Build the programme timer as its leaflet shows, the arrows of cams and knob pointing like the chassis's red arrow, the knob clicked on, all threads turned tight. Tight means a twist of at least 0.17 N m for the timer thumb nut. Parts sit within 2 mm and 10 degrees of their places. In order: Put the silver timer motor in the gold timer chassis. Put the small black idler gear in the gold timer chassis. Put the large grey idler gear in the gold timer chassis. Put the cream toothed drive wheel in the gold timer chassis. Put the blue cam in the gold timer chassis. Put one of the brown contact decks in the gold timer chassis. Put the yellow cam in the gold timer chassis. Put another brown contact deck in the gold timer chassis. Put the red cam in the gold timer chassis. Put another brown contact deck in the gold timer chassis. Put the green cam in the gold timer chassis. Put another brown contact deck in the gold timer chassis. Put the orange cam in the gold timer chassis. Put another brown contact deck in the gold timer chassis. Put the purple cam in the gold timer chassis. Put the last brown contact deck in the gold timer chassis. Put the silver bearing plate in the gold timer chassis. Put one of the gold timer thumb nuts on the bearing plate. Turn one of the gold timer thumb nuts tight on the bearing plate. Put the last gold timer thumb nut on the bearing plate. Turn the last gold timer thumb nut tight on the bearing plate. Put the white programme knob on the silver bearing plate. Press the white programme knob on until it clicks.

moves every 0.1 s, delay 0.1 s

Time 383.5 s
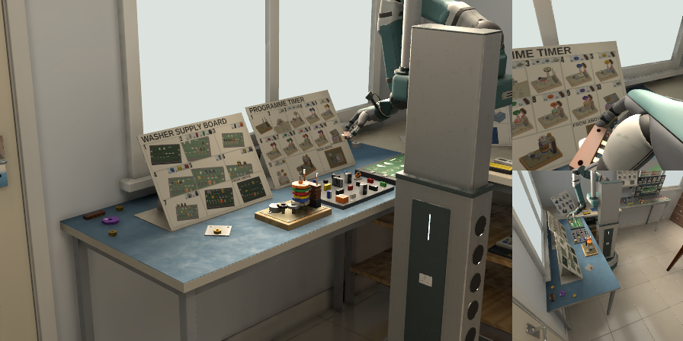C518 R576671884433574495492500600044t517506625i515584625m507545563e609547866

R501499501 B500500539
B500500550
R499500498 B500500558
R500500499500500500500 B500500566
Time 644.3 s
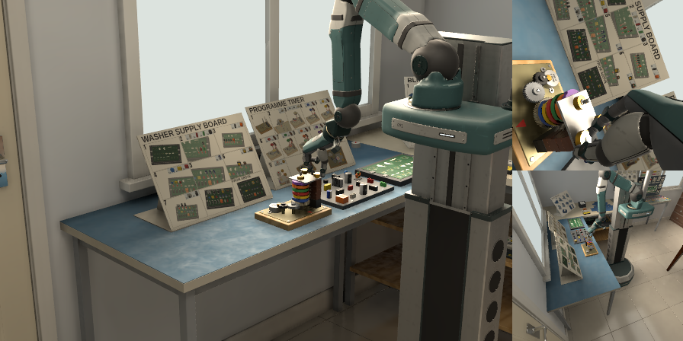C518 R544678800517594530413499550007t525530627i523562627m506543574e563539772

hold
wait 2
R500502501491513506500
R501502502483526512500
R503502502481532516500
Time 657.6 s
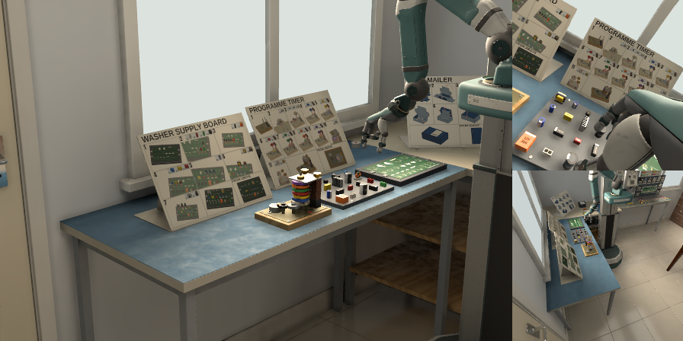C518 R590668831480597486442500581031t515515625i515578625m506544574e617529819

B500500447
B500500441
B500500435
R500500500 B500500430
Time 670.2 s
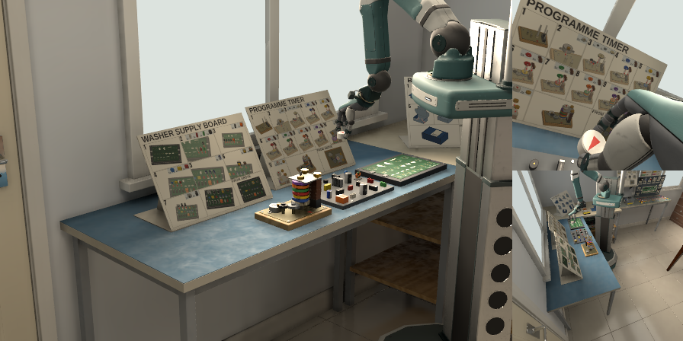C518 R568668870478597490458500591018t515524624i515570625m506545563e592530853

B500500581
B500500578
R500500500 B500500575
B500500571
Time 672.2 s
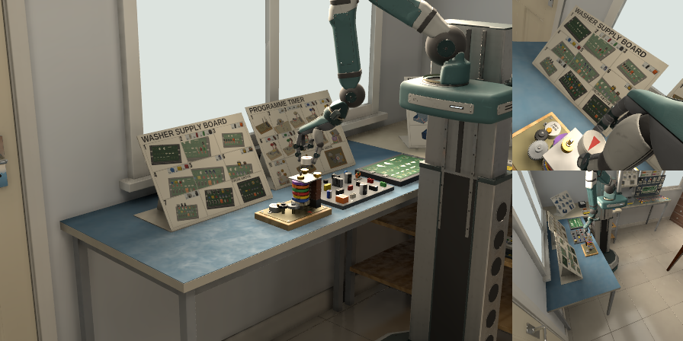C518 R533668798487597480415500552018t515524624i515570625m506545563e563530798

hold
hold
hold
hold
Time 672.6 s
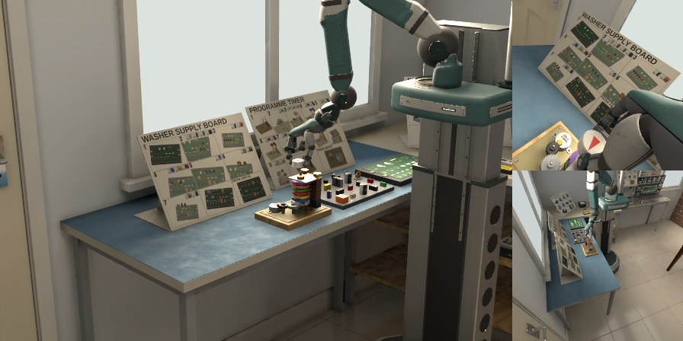C518 R528668794487597480414500552018t515524624i515570625m506545563e558530793

hold
hold
hold
R502505502
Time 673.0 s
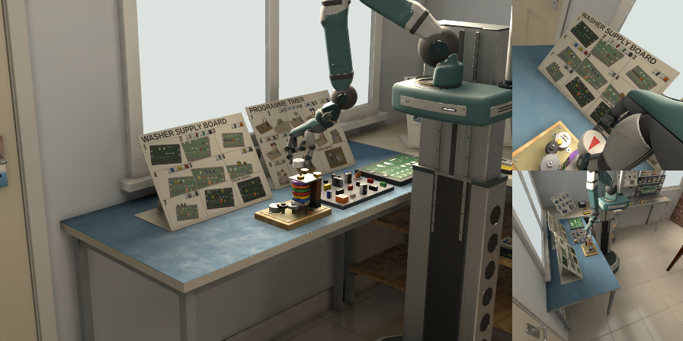C518 R529668794487597480414499552018t515524624i515570625m506545563e558530794

R504510503
R504511503501500500500
R503508503
R502505502500501500500
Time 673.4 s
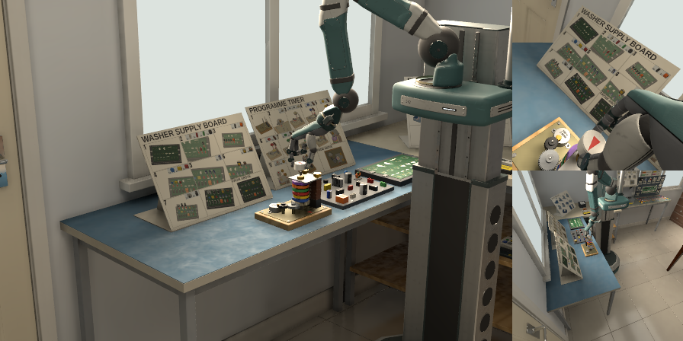C518 R530671795487597480415499552018t515524624i515570625m506545563e556533795

hold
hold
hold
R501501500500499499500
R501503500
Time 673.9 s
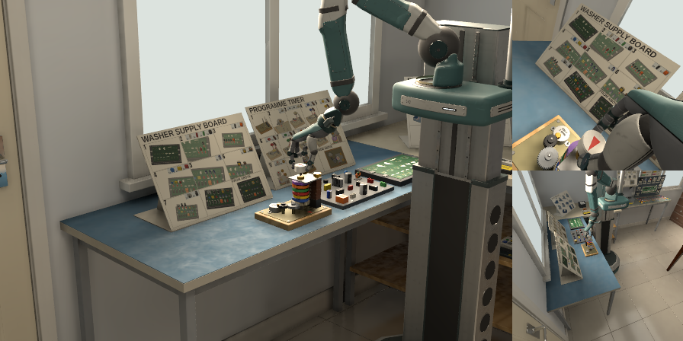C518 R530673795487597480415499553018t515524624i515570625m506545563e555535796

R500504500
R500504500
R500503500
hold
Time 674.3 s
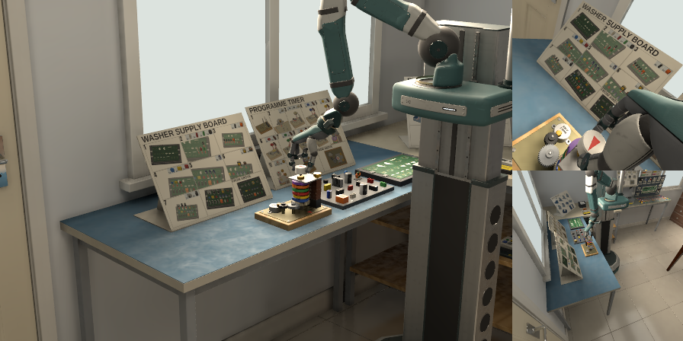C518 R530674795488597480415500552018t515524624i515570625m506545563e554536796

hold
hold
R499502500500500501500
R499504500
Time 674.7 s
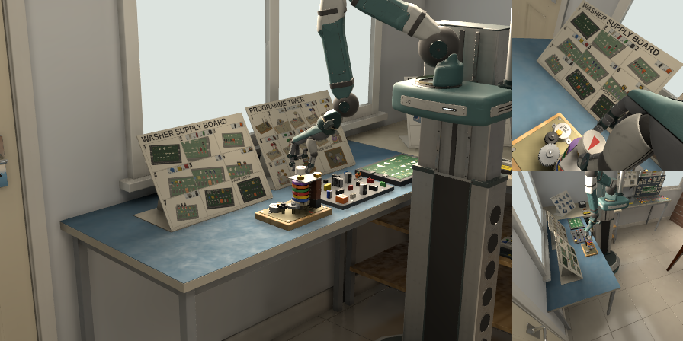C518 R530675795488597481415500552018t515524624i515570625m506545563e554536796

hold
R500501500
hold
hold
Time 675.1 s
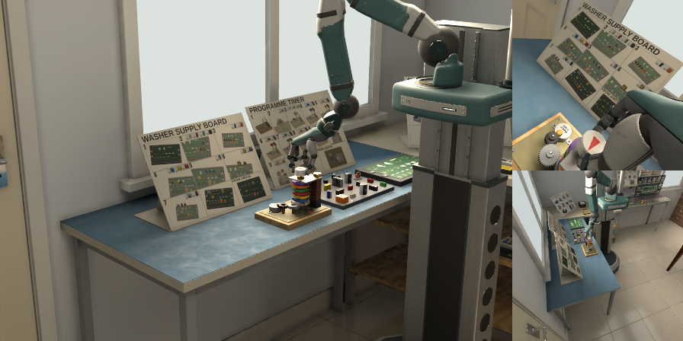C518 R530676795487597481415499552018t515524624i515569625m506545563e553538796

Rt501506499i501495499
Rt500501500i500500501
Rt500498500i500502500
Rt500496500i500504500
Rt500496500
hold
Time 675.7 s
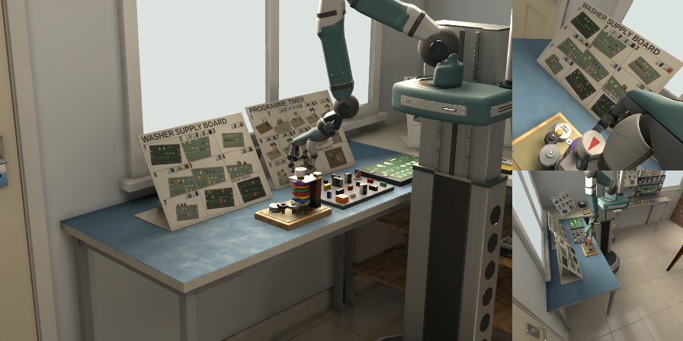C518 R530676795487597481415499552022t515521625i515572625m506545563e553538796

Rt500498500m500499505
Ri500501500m500500506
R500497500m500500506
R500490501m500500506
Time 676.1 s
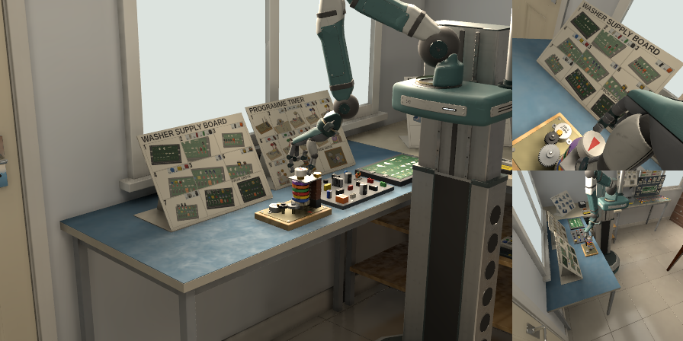C518 R530676795487597481415499552026t515519625i515574625m506544567e553538796

R501486502m500499505
R501486502500501499500
R501490501m500500502
R500495500
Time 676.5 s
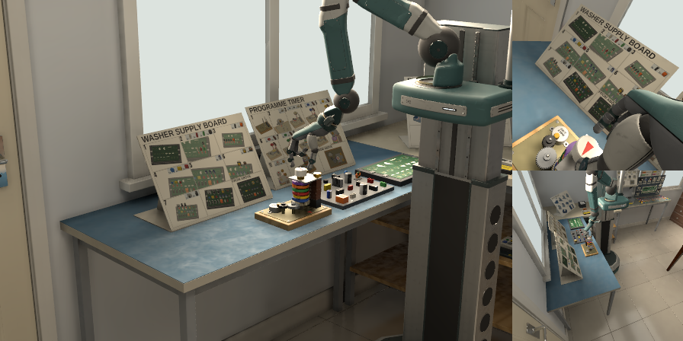C518 R530671796487597481415500553026t515518625i515575625m506543573e556533796

R500499500500500500500
hold
hold
Rt500506500i500495500
hold
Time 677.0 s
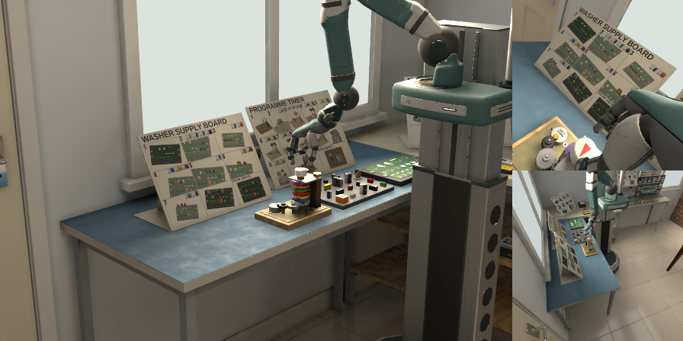C518 R530670796488597480415500553025t515519625i515574625m506544574e557531795

Ri500495500
Rt500505500i500495500
Rt500504500i500495500
Rt500505500i500495500
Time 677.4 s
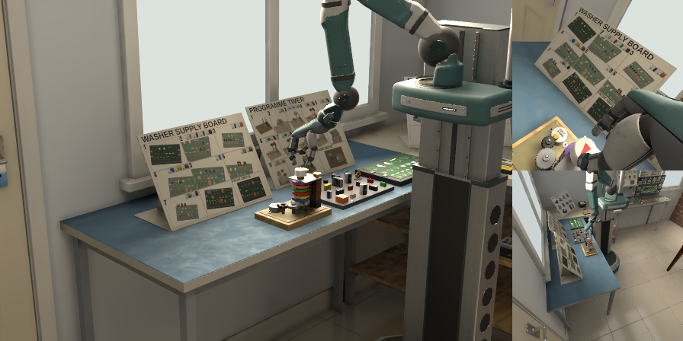C518 R530670796488597480415500553016t515525625i516568626m506544574e557531795

Rt500505500i500495500
Rt500505500i500495500
Rt500505500i500494500
Rt500505500i501494500
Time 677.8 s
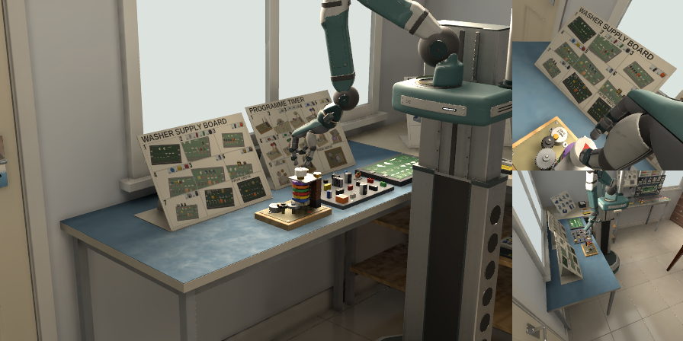C518 R530670796488597480415500553006t515532625i516561626m506544574e557531795

Rt500505500
Rt500502499i500497499
Rt500506498i500493498m500500499
Rt500502499i500497499m499500500
